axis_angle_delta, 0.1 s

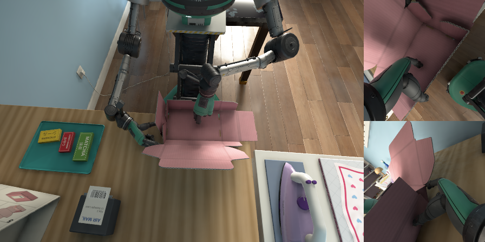R 557 -98 847, -26 90 -35, 96 26 -5, 96, tips 14 -12 123, 24 106 124, 6 106 126, -10 40 66, -21 39 59. L 410 58 843, -45 14 -88, -84 25 47, 88, tips -2 -3 122, 17 -105 123, 4 -107 124, -10 -38 59, -26 -36 54. Base. Camera 861 28 1551, -47 -6 -88, -10 99 -2

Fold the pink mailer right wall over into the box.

right position: -2.0 0.0 0.3; rotation: 0.29 -0.95 0.08 0.8; thumb: 0.2 -0.1 0.0; index: 0.0 0.0 0.0; middle: 0.0 0.0 0.0; ring: 0.0 0.0 0.0; little: 0.0 -0.1 0.0
left position: -0.3 0.1 -0.8; rotation: 0.09 0.99 -0.13 2.3; gripper: 9.2; thumb: 0.0 -0.2 0.0; index: 0.0 -0.1 0.0; middle: 0.2 -0.8 0.0; ring: 0.0 0.0 0.0; little: 0.0 0.0 0.0
base: 0.0 0.0 0.0
